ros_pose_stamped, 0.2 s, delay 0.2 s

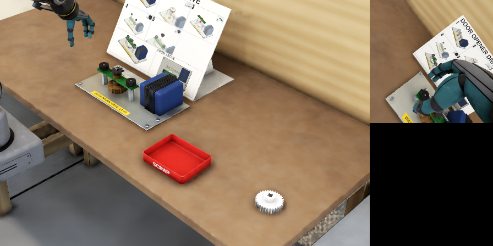R 451 108 174, -2 0 -100, 97 23 -2, 57, tips 13 5 105, 20 74 106, 5 75 105. Base. Camera -460 -1306 1058, 56 58 -58, 73 -68 2
pose: {position: {x: 0.4510, y: 0.1078, z: 0.1741}, orientation: {x: -0.620, y: -0.784, z: 0.005, w: 0.007}}
gripper: {position: 0.0572}
thumb: {thumb_x: 0.0128, thumb_y: 0.0049, thumb_z: 0.1051}
index: {index_x: 0.0198, index_y: 0.0740, index_z: 0.1056}
middle: {middle_x: 0.0052, middle_y: 0.0754, middle_z: 0.1053}
base: {forward: 0.0000, left: 0.0000, turn_left: 0.000}

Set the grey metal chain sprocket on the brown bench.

pose: {position: {x: 0.4925, y: 0.0380, z: 0.1477}, orientation: {x: -0.432, y: -0.902, z: 0.001, w: 0.002}}
gripper: {position: 0.0357}
thumb: {thumb_x: 0.0132, thumb_y: 0.0121, thumb_z: 0.1038}
index: {index_x: 0.0193, index_y: 0.0684, index_z: 0.1051}
middle: {middle_x: 0.0052, middle_y: 0.0686, middle_z: 0.1045}
